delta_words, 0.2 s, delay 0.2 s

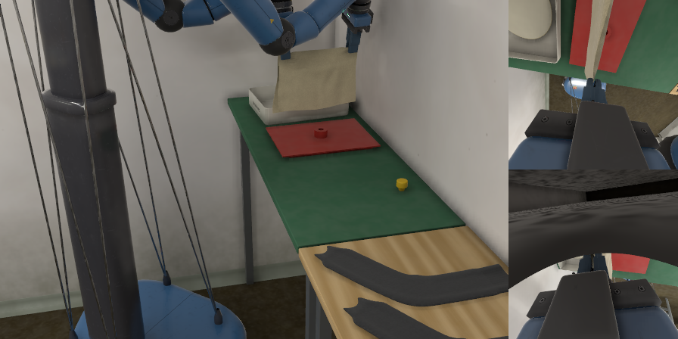R 277 484 1798, -5 96 28, 27 29 -92, 8. L 75 488 1745, 8 99 -13, 26 -14 -95, 2. Base. Camera 744, -1 44 90, 100 3 0

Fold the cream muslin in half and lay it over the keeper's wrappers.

R right 0 close 4 L right 0 close 2 B549545501
